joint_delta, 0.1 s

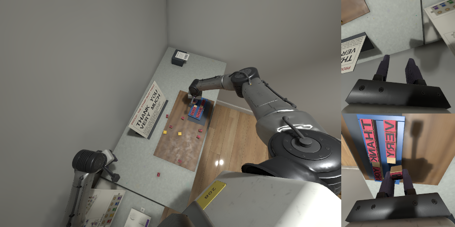R joints 48 47 -99 58 82 -48 69, 433 -466 90, -11 -5 -99, 77 62 -12, 23. L joints 22 34 -43 115 41 -105 51, 399 190 297, 0 0 -100, 0 100 0, 40. Torso joints 722. Base. Head -40 69. Camera 203 -36 965, 28 -23 -93, -64 -77 0

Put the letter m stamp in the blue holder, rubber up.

R481488499439538502566477 B500500500
